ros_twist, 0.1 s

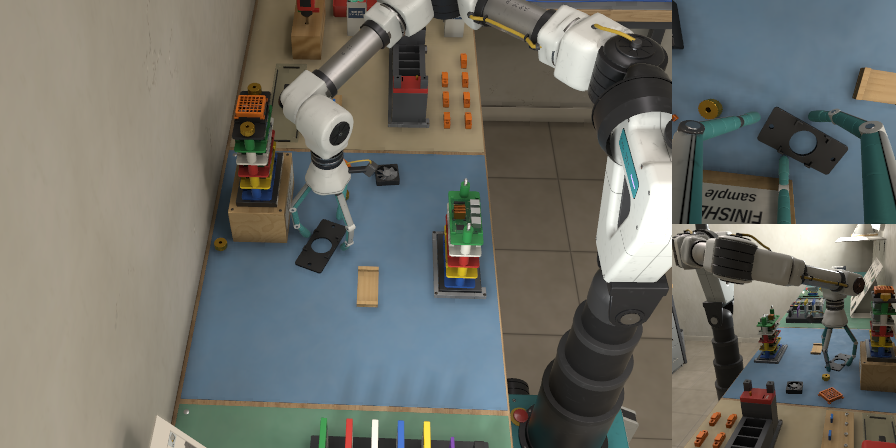R 522 -208 12, 0 0 -100, 39 92 0, 78, tips 0 -44 200, 40 22 200, -40 23 200. Base. Camera 435 868 1283, 5 -65 -76, -100 -4 -2

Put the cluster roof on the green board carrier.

twist: {linear: {x: 0.000, y: 0.000, z: 0.000}, angular: {x: 0.00, y: 0.00, z: 0.00}}
gripper: {position: 0.056}
thumb: {thumb_x: 0.000, thumb_y: 0.047, thumb_z: 0.000}
index: {index_x: -0.040, index_y: -0.021, index_z: 0.000}
middle: {middle_x: 0.031, middle_y: -0.022, middle_z: 0.000}
cmd_vel: {linear: {x: 0.000, y: 0.000}, angular: {z: 0.00}}
